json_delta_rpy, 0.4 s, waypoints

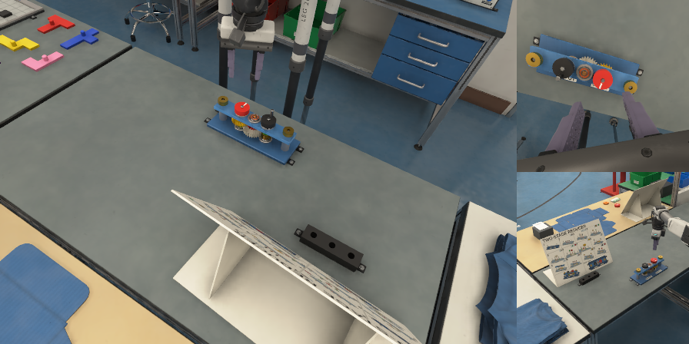R 528 182 191, 1 0 -100, 50 -87 1, 50. Base. Camera 1101 515 662, -56 -26 -79, -51 86 9

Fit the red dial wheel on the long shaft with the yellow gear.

{"arm": {"position": {"x": 0.3, "y": -0.1, "z": 36.2}, "rotation": {"roll": -0.1, "pitch": 0.3, "yaw": 0.0}}, "base": {"forward": 0.0, "left": 0.2, "turn_left": 0.0}}
